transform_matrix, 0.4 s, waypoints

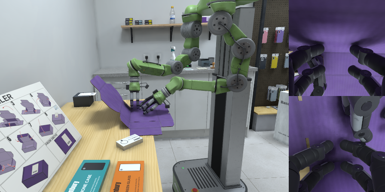R 513 22 29, 5 21 -98, 8 97 21, 8, tips 18 -12 147, 18 12 147, -18 13 146, -18 -12 146. L 468 87 30, 82 -7 -57, 9 100 0, 36, tips 19 26 146, 18 -26 146, -18 -26 147, -18 26 147. Base. Camera 590 1178 404, -12 -96 -26, -99 13 -4
right matrix: -0.995 0.079 0.052 0.513 0.088 0.974 0.211 0.022 -0.034 0.214 -0.976 0.029; gripper: 0.008; thumb: 0.018 -0.012 0.147; index: 0.018 0.012 0.147; middle: -0.018 0.013 0.146; ring: -0.018 -0.012 0.146
left matrix: -0.568 0.087 0.818 0.468 0.048 0.996 -0.073 0.087 -0.821 -0.002 -0.571 0.030; gripper: 0.036; thumb: 0.019 0.026 0.146; index: 0.018 -0.026 0.146; middle: -0.018 -0.026 0.147; ring: -0.018 0.026 0.147
base: 0.000 0.000 0.000

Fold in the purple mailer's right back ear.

right matrix: -0.996 0.077 0.048 0.511 0.084 0.982 0.170 0.025 -0.034 0.173 -0.984 0.047; gripper: 0.009; thumb: 0.018 -0.012 0.146; index: 0.018 0.012 0.146; middle: -0.018 0.014 0.147; ring: -0.018 -0.012 0.147
left matrix: -0.586 0.084 0.806 0.465 0.050 0.996 -0.067 0.089 -0.809 0.001 -0.588 0.014; gripper: 0.043; thumb: 0.021 0.025 0.147; index: 0.018 -0.034 0.148; middle: -0.018 -0.025 0.147
